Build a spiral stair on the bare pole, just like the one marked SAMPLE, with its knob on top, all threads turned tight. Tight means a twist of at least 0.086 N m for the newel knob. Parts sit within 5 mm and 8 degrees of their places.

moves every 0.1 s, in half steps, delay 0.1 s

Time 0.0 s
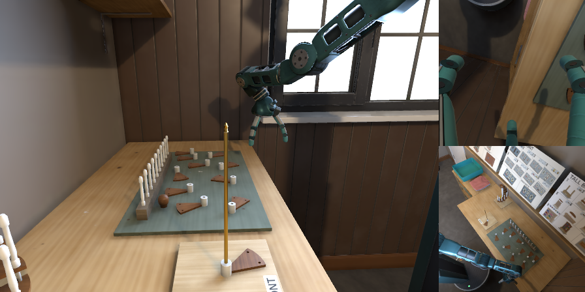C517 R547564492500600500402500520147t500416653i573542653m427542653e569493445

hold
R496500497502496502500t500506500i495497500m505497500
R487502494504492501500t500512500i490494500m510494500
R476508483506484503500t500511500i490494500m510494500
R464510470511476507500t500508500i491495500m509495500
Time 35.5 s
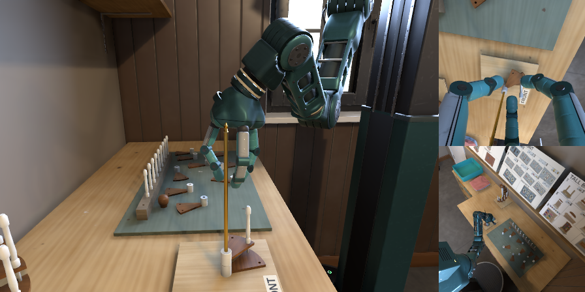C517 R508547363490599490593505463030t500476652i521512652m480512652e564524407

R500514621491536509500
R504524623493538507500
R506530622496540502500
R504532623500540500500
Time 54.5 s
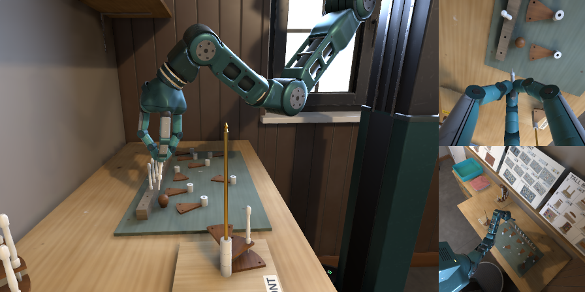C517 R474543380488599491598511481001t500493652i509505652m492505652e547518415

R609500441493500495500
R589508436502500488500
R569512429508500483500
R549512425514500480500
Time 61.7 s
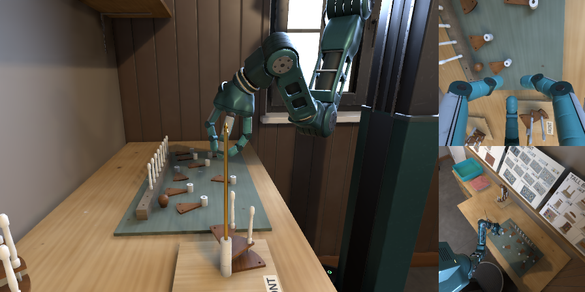C517 R505546398474597504572522434030t500476652i520512652m479512652e569532420

R502532621499544506500
R499532617499546506500
R495532616499550506500
R493532614499550504500
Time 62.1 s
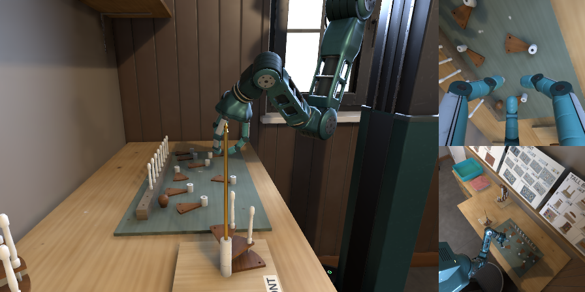C517 R505552424471595510545523414030t500476652i520512652m479512652e574537433

R488532612499550504500
R482530611499552504500
R478528612499552504500
R476526612497550506500
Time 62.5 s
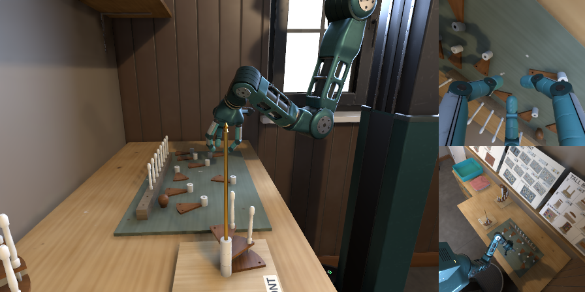C517 R502559449474595519509521403030t500476652i520512652m479512652e575538440

R474524610497550506500
R474520608499548504500
R475516602499544504500
R479514587499536506500
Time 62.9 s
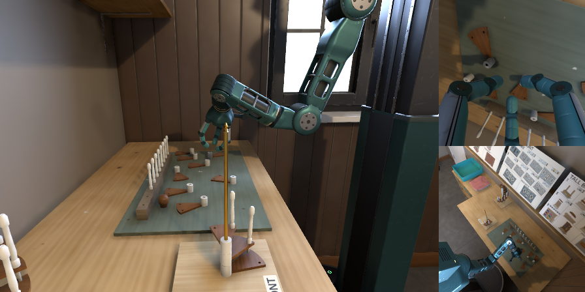C517 R497564473479595525473519406030t500476652i520512652m479512652e568537445

R485514571501528504500
R490512548500518502500
R493512527500510502500
R497508510
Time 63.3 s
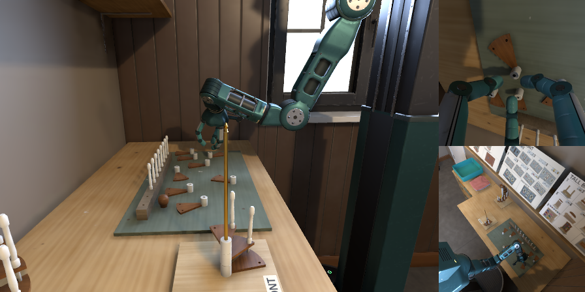C517 R494567486481594528455517412030t500476652i520512652m479512652e561534450

hold
hold
hold
R500508500
R500518500
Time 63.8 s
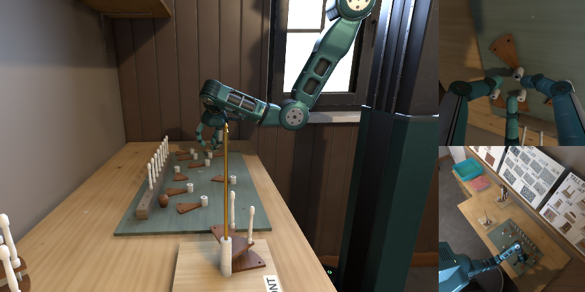C517 R494568487481594528454517413030t500476652i520512652m479512652e561534450

R500530500
R500536498
R500530498
R500522500
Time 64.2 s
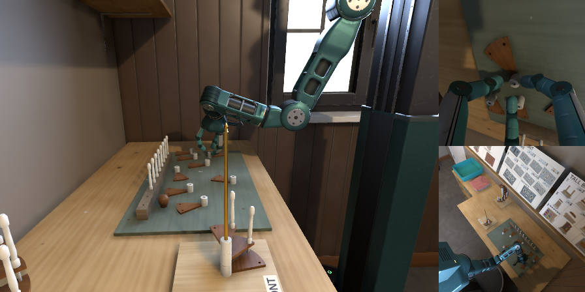C517 R494574487481594528455517413030t500476652i520512652m479512652e562534450

hold
hold
R500500500
Rt500505500i497498500m503498500
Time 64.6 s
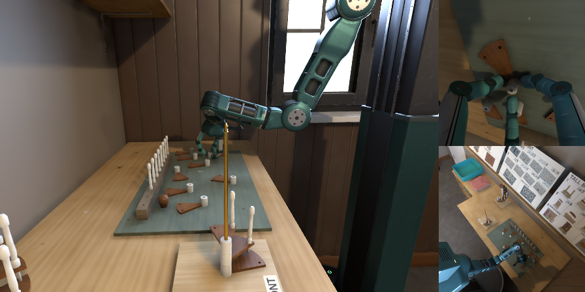C517 R494576487481594528455517413030t500476652i520512652m479512652e562535450

hold
Rt500505500m503498500
Rt500505500i497498500m504498500
Rt500505500i497498500
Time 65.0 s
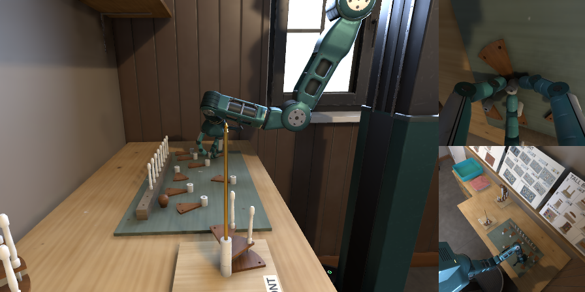C517 R494577487481594528455517413022t500482652i518510652m482510652e562535450

R500500500502502500500t500505500i497498500m504498500
Rt500505500i497498500m504498500
R500500500500500500500t500501500i499500500m501500500
Rt500504497i495497497m505497497
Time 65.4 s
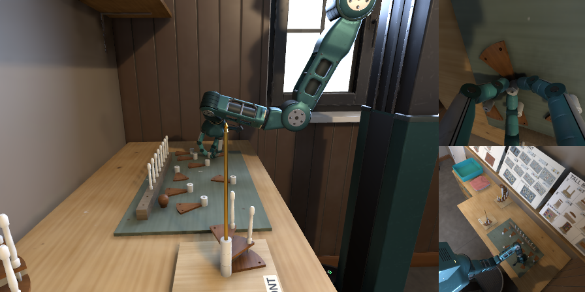C517 R494576487481594529454518413015t500486653i515509652m485509653e562535450

R500500500t500508495i490494494m511494494
Rt500511494i487493493m513492492
Rt500509495
Ri490494495
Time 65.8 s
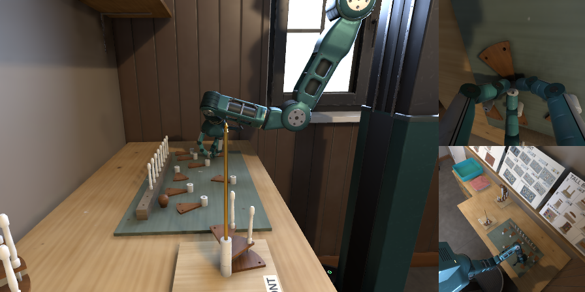C517 R494577487481594529454517413012t500488651i513507651m486508652e562535450

Rt500508496
hold
hold
R500488500
R500476500
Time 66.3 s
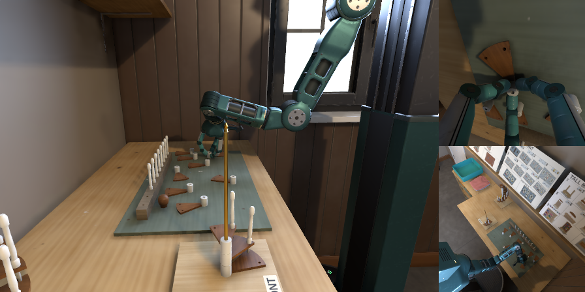C517 R494576487481594529454517413012t500488651i513507651m486508652e562535450

R499472496
R497474490500496500500
R492478473500490500500
R490480455500484500500
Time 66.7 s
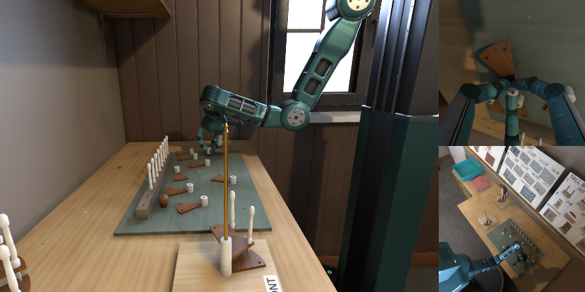C517 R494571486481594528455517412012t500488651i513507651m486508652e562534450

R489478433500474498500
R489472413500466498500
R491468396500460500500
R495464386500458500500
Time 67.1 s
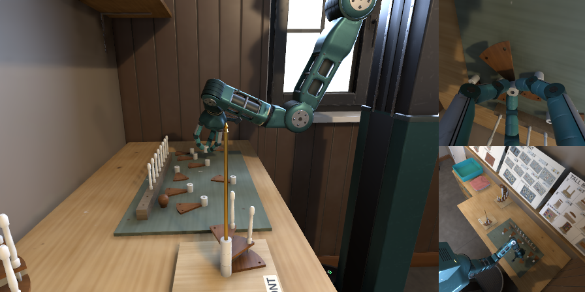C517 R491566472477594525472518406012t500488651i513507651m486508652e563535446

R501462383502456498500
R505460382502454498500
R509460384500452498500
R513458385500452498500
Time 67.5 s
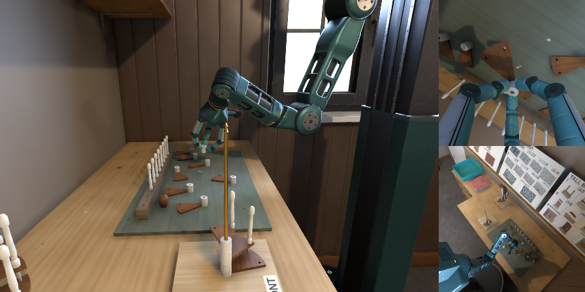C517 R491558447471594517504519402012t500488651i513507651m486508652e565535438

R513456385502452498500
R513456385502454498500i489495494m513492492
R511456386500454498500i489495494
R507454384499454496500i489495495
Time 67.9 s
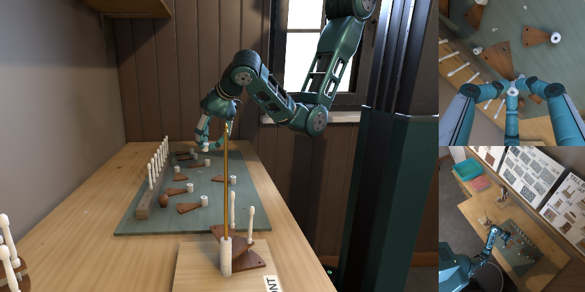C517 R494549422468594508538520410012t500488651i513507651m486508652e566534430

R503452385499454496500i489495495
R501450385499456496500i489495495
R501448383499458494500i489495495m513492493
R501448383499458494500i489495494
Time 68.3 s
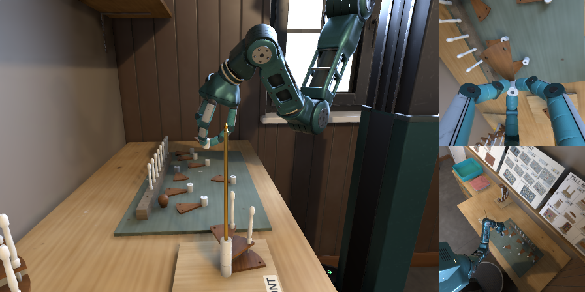C517 R495538397469595498566519427012t500488651i513507651m486508651e562529419

R501446383499458496500i489496494
R505442384499460496500i489496494
R512440388499460494500i489496494
R516438387499458494500i489496494m513492492
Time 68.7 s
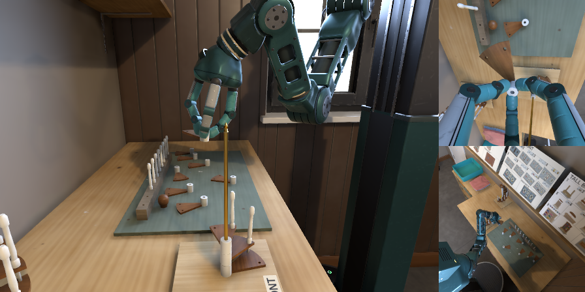C517 R495527371475596490586517451012t500488651i513507651m486508651e557519405

R520442392498460496500i489496495
R526446402498464496500t499507497i489496495m513492493
R528456418498470496500i489496495m513492493
R524468436498474498500i489496494
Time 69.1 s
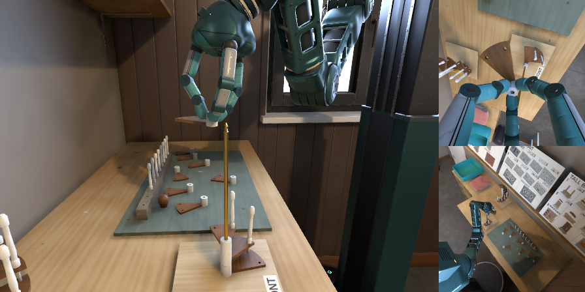C517 R500514348483597484597513478012t500488651i513507651m486508651e555506392

R519484457498482498500t499508496i489496494
R511496474500490498500t499508496i489496494
R504500487t499508496i489496494m513492492
R501500496498498500500t499508496i489496494m513491492
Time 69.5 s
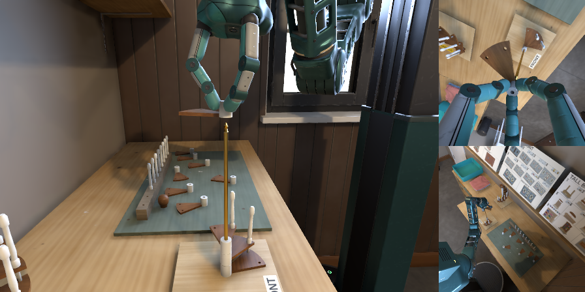C517 R504510337487597481599512492012t500488651i513507651m486508651e555501387

Ri489496495m513491493
R500500502i489496495m513491493
Ri489496495m513491493
Rt499508496i489496494m513491492
